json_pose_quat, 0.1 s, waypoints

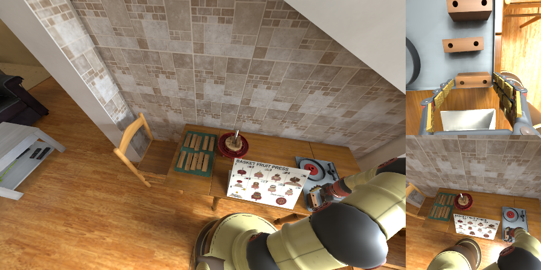R 336 -491 788, -1 1 -100, -99 11 1, 102. Base. Camera 50 191 1750, 61 6 -79, 9 -100 0
{"arm": {"position": [0.336, -0.491, 0.788], "rotation": [0.000, -0.668, 0.744, 0.006], "gripper": 0.102}, "base": [0.000, 0.000, 0.000]}

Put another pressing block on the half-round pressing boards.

{"arm": {"rotation": [0.000, -0.671, 0.741, 0.004], "gripper": 0.080}, "base": [0.001, 0.001, 0.000]}
